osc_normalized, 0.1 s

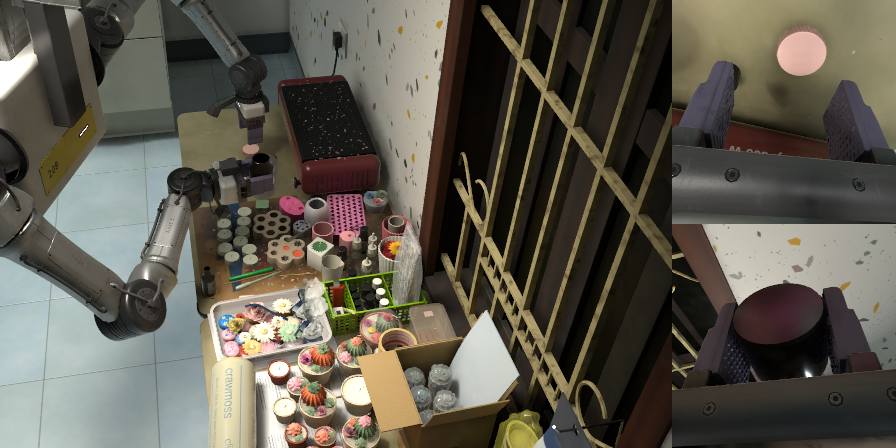R 384 244 202, 85 53 0, -53 85 0, 52. L 257 558 82, 0 0 -100, -55 84 0, 66. Base. Camera 792 -1059 1279, -14 73 -67, 98 21 3

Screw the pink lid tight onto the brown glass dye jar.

[0.000, 0.000, 0.000, 0.000, 0.000, 0.000, 0.18, -0.005, 0.018, -0.065, 0.000, 0.000, 0.000, -0.41, 0.000, 0.000, 0.000]
